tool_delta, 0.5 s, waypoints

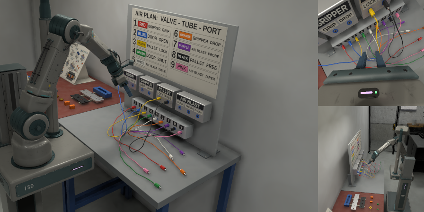R -109 588 1499, 49 86 14, 28 0 -96, 26. Base. Camera 1686, 3 40 92, 100 -8 0

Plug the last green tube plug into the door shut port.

R505705522473499547500
